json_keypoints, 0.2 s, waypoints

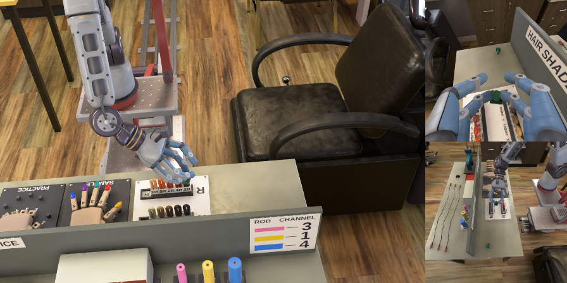R 777 257 167, 15 74 -65, 98 -19 0, 28, tips 18 -22 146, 18 22 146, -18 14 145, -18 -13 145. Camera 1620 322 1077, -72 1 -69, 6 100 -5
{"arm": {"points": [759.4, 167.8, 245.3, 753.4, 261.8, 167.2, 800.5, 252.5, 167.1], "thumb": [18.4, -22.1, 146.4], "index": [18.4, 21.9, 146.5], "middle": [-18.4, 13.7, 144.8], "ring": [-18.4, -13.2, 145.0]}}

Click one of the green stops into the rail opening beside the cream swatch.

{"arm": {"points": [783.4, 113.0, 244.3, 768.5, 206.2, 166.3, 816.3, 201.3, 166.2], "thumb": [18.4, -22.1, 147.0], "index": [18.4, 21.6, 146.7], "middle": [-18.4, 2.6, 140.2], "ring": [-18.4, -0.7, 140.1]}}
